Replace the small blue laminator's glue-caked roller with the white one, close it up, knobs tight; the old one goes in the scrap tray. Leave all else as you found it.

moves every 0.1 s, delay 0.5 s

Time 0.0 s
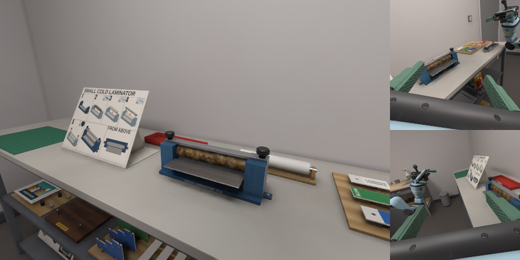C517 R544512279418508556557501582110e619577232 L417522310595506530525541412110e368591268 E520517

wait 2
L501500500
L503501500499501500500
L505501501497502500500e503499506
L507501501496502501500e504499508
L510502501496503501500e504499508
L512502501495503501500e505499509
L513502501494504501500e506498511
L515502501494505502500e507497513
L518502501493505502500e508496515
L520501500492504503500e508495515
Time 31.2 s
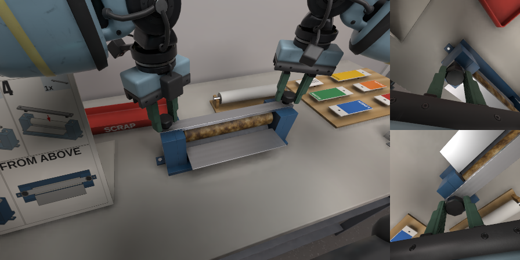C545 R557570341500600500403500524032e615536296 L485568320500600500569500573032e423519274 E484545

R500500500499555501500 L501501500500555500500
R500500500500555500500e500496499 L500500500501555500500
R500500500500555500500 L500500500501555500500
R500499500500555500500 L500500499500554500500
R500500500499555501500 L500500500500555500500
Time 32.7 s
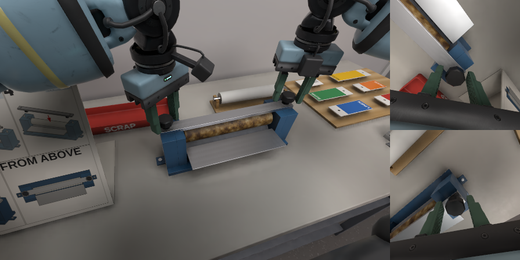C545 R557570341499600500596501474043e616533295 L485569320500600501430501429043e422528276 E484545

R500500500500456500500 L500500500500456500500
R500500500500446500500 L501500500500446500500
R500500500501444500500e500500500 L501500500500444500500e501492499
R500500500501445500500 L501500500500445500500
R500500500501446500500 L501500500500446500500
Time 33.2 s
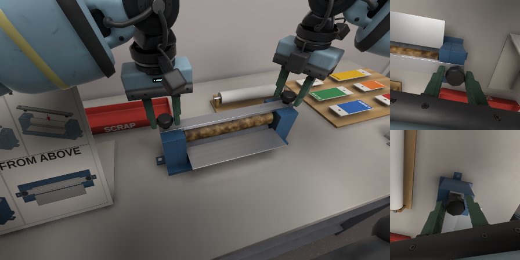C545 R557569341500600500570500428034e616532295 L485568320500600501403501475033e422530276 E484545

R499500500501445499500 L501500500500445499500
R499500500501444499500e500501500 L501500500499444499500
R499500500501445499500 L501500500499445499500
R500500500501445499500 L501500500500445499500
R500500500501444500500e500500500 L501500500500445499500
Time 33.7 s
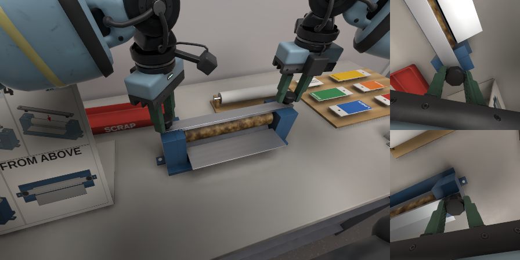C545 R558570341499600500600501510032e616533295 L485569320500600501460501408032e422527276 E484545

R499500500501444500500 L501500500500445499500
R499500500502445500500 L501500500500444499500
R499500500502445500500 L501500500500445499500
R499500500502445500500e501501499 L501500500500445499500
R499500500502445500500 L501500500500445498500
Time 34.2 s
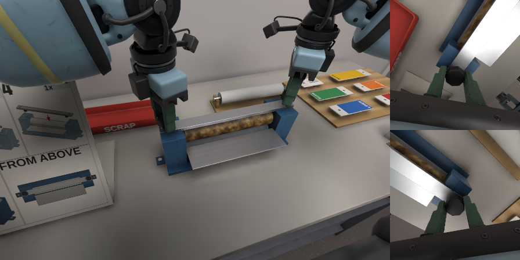C545 R558569341499600499532501595032e616534296 L485568320500600501567501426032e422525275 E484545

R499500500501445500500 L501500500500445498500e499491497
R499500500501448500500 L501500500500449499500
R499500500501467501500 L500500500500468499500
L500500500500489499500
hold
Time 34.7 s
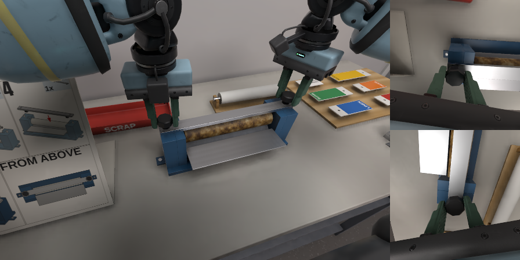C545 R558570341500600499434501575032e615535296 L485569320499600501598501522032e422522275 E484545

hold
R500500500500523501511e501497498 L500500500501523499511
R500500500500546501500 L500500500501546499500
R500500500500554501500 L500500500500554500500
R500501500500555500500 L500500500500555500500
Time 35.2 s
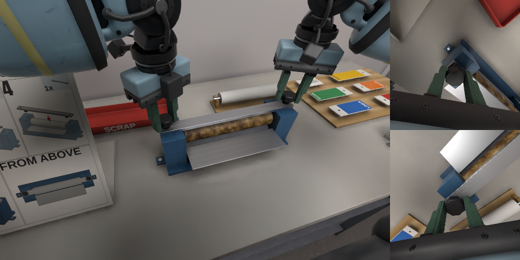C545 R557570341500600499403500524032e615536296 L485568320499600500569500573032e423519274 E484545

R500500500500556500500e500496498 L500499501500555500500
R500500500500555501500 L500500500501555500500
R500499500500555501500 L500501500501555500500
R500499500500555500500 L500500500500555500500
R500500500499555500500e500495499 L500501500500555500500
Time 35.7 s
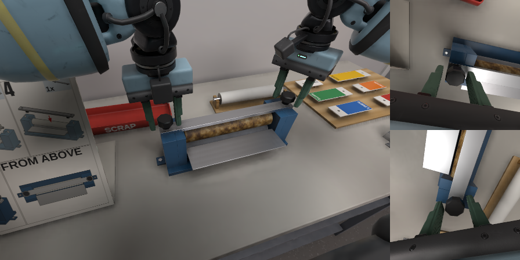C545 R557570341500600500438500578043e616536296 L485569320500600501599500516043e422521274 E484545

R500501500500555501500 L500500500500555500500
R500500500500555501500 L500499500501555501500e500501500
R500500500499555500500 L500500500501555500500
R500500500499554500500 L500500500500555500500
R500500500500554500500 L500501500500554500500
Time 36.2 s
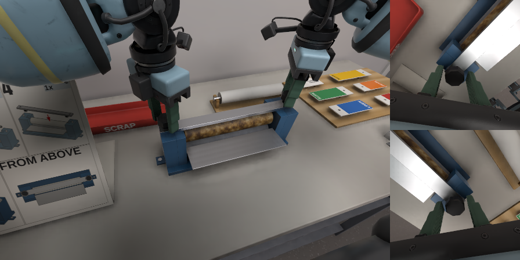C545 R557569341500600500527500596043e616534296 L485568320500600501571500430043e422525275 E484545

R500500500500555500500 L500500500500554501500
R500500500500556501500e500495499 L500500500500555501500
R500500500500555501500 L500500500500555500500
R500500500500551500500 L500500500500551500500
R500500500499531500500 L500500500500532500500
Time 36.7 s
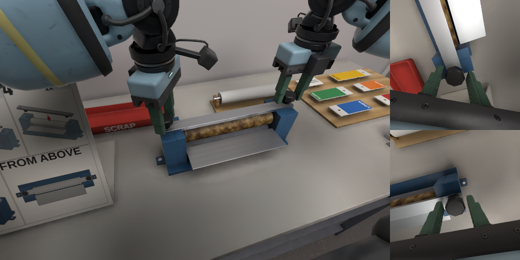C545 R557570341500600499597500525043e616533295 L485568320501600501474501403043e422527276 E484545

R500501500500507500479 L500500500500507500479
R500500500500479500500 L500500500500478500500
R500500500500456500500 L500500500500456500500
R500499501500446500500e500500500 L500499500500447500500e499493498
R500499501501444499500 L500499500500445500500
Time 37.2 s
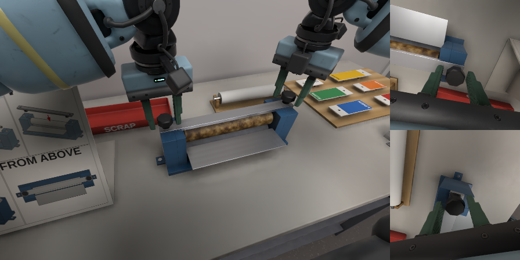C545 R557570341500600500568500426043e616532295 L485568320500600501403500477043e422530277 E484545

R500500501501445499500 L500499500500445500500
R500500501501445500500 L500499500500445499500
R500500501501446500500e500500500 L500499500500445499500
R500500501501445499500 L500499500500445500500
R499500501501445499500 L500499500500445500500
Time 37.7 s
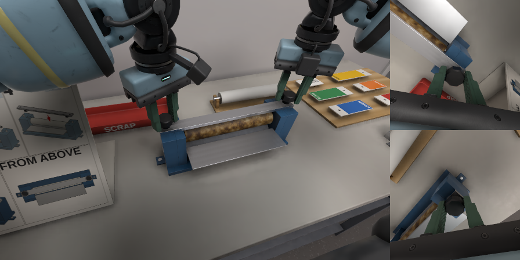C545 R557570341499600499595500469032e616533295 L485568320500600501427501432032e422529276 E484545

R499500501501445499500 L500499500500445499500
R499500501501445499500e500501500 L500499500500446499500
R499500500502445500500 L500499500500445499500
R499500500502445500500 L501499500500445499500
R499500500502445500500 L501499500500445499500
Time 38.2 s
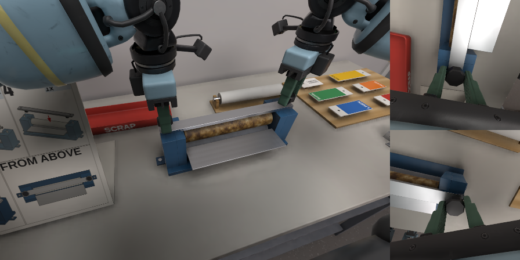C545 R557570341499600499567501574032e616534295 L484569320500600501532501405032e422526276 E484545

R499499500502445500500e500499500 L500499500500445499500e500490497
R499499500502444500500 L500499500500444499500
R499499500502444500500 L500499500500444499500
R499500500501449500500 L501499500500449499500
R499500500501468500500 L501499500500468499500
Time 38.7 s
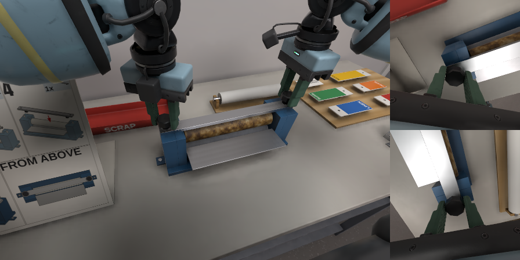C545 R558570341500600499470501595032e616535296 L485569320500600501598501480032e422524275 E484545

hold
R499500500501498501500
L501499500500500499500
hold
R499500500500504501511 L501499500500504499511
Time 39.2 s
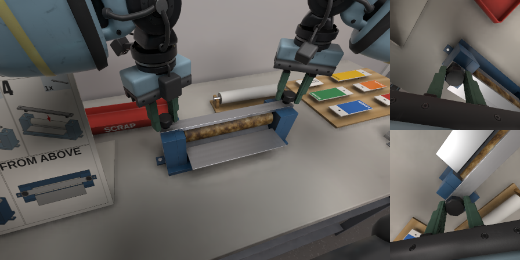C545 R558570341500600499404500529032e615536296 L485568320499600501572500570032e423519274 E484545

R499500500500523501500e501497498 L501499500500524499500
R500500500500544501500 L500500500500544499500
R501500500500554501500 L499501500501553500500
R500500500500555500500 L499501500501555500500
R500499500500555500500e501496499 L500500500500555500500e499504500
R500500500500555501500 L500500500500555500500
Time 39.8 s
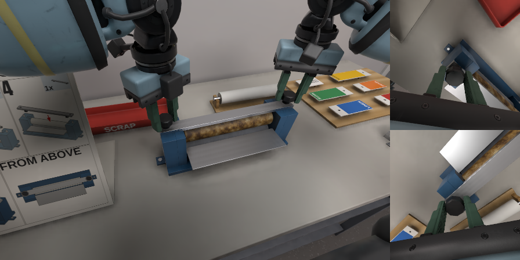C545 R557570341500600499403500526036e615536296 L485568320500600501570500571041e423519274 E484545

R500500500500555501500 L500500500501555500500
R500499500500555501500 L500500500501556500500
R500500500499555500500e499496500 L500501500500555501500
R500500500499555500500 L500500500500555501500
R500500500500555500500 L500500500500555500500
